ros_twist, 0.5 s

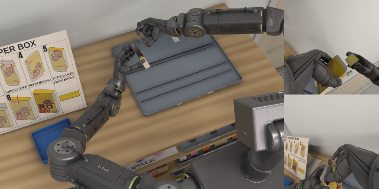R 605 51 251, -5 74 -67, 100 8 1, 15, tips 14 20 91, 14 58 92, 5 37 60, -8 34 53, -18 33 48. L 601 60 184, 5 -93 36, -100 -7 -4, 56, tips 13 -6 105, 18 -74 106, 3 -74 105, -11 -74 102, -23 -71 92. Base. Camera -112 394 1182, 47 -24 -85, -40 -91 3

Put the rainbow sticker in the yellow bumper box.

right_twist: {linear: {x: 0.000, y: 0.028, z: -0.069}, angular: {x: 0.00, y: 0.00, z: 0.00}}
right_gripper: {position: 0.012}
right_thumb: {thumb_x: 0.000, thumb_y: 0.000, thumb_z: 0.000}
right_index: {index_x: 0.000, index_y: 0.000, index_z: 0.000}
right_middle: {middle_x: 0.000, middle_y: 0.000, middle_z: 0.000}
right_ring: {ring_x: 0.000, ring_y: 0.000, ring_z: 0.000}
right_little: {little_x: 0.000, little_y: 0.000, little_z: 0.000}
left_twist: {linear: {x: 0.000, y: 0.001, z: 0.000}, angular: {x: 0.00, y: 0.00, z: 0.00}}
left_gripper: {position: 0.040}
left_thumb: {thumb_x: 0.000, thumb_y: 0.000, thumb_z: 0.000}
left_index: {index_x: 0.000, index_y: 0.000, index_z: 0.000}
left_middle: {middle_x: 0.000, middle_y: 0.000, middle_z: 0.000}
left_ring: {ring_x: 0.000, ring_y: 0.000, ring_z: 0.000}
left_little: {little_x: 0.000, little_y: 0.000, little_z: 0.000}
cmd_vel: {linear: {x: 0.000, y: 0.000}, angular: {z: 0.000}}
